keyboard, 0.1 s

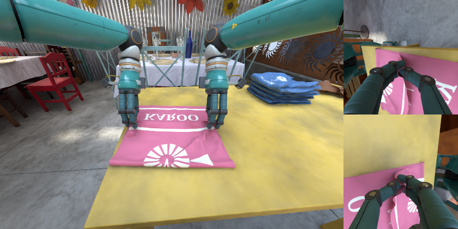R 122 215 262, -2 87 -49, 0 -49 -87, 0, tips 0 -5 145, 12 1 146, -12 0 146. L -120 218 269, 0 87 -50, 1 50 87, 0, tips 0 2 144, 12 2 145, -12 -4 147. Base. Head 0 35. Camera 1058, 0 57 82, 100 0 0

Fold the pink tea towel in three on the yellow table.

R> f1 L> f1 w1
